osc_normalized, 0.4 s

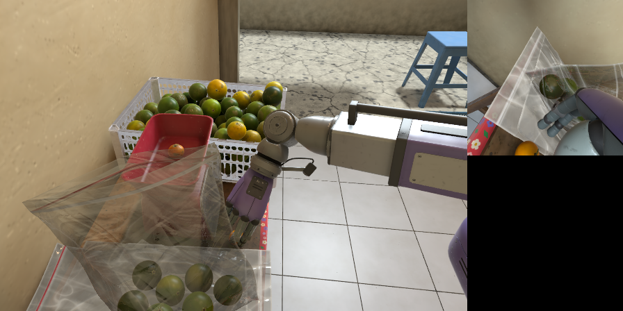R 161 592 49, 6 31 -95, -98 19 0, 47, tips 15 16 122, 24 79 123, 6 79 123, -9 32 78, -18 32 70. Camera -317 555 627, 78 9 -62, 12 -99 0

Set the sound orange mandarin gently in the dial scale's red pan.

[0.011, 0.043, -0.151, 0.000, 0.000, 0.000, 0.10, 0.000, 0.024, 0.000, 0.001, -0.028, 0.003, 0.000, -0.032, 0.000, 0.000, 0.000, 0.000, 0.000, 0.000, 0.000]
